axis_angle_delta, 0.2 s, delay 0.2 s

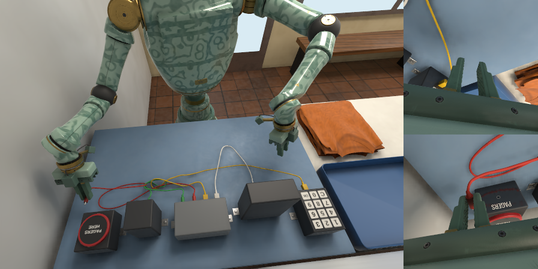R 505 -521 76, 44 -9 -90, 21 98 0, 11. L 553 200 85, 26 15 -95, -48 88 1, 23. Base. Camera 830 -195 709, -57 16 -80, 29 96 -2

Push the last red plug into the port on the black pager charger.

right position: 0.9 2.3 -0.6; rotation: 0.18 0.98 0.01 3.6; gripper: 0.0
left position: 0.0 0.0 0.0
base: 0.0 0.0 0.0
